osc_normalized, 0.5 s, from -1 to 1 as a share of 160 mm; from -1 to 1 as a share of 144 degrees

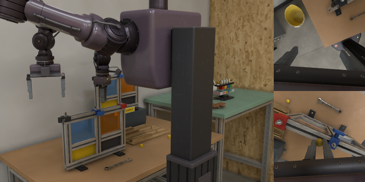R 459 -48 1025, -1 0 -100, -49 87 0, 17. L 363 306 1115, 0 0 -100, -50 -87 0, 110. Base. Camera -686 856 1344, 70 -69 -19, -71 -71 -1

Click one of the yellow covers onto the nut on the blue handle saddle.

[0.092, 0.296, -0.003, -0.002, -0.001, 0.003, 1.00, -0.001, 0.000, 0.000, 0.000, 0.000, 0.000, -1.00, 0.000, 0.000, 0.000]
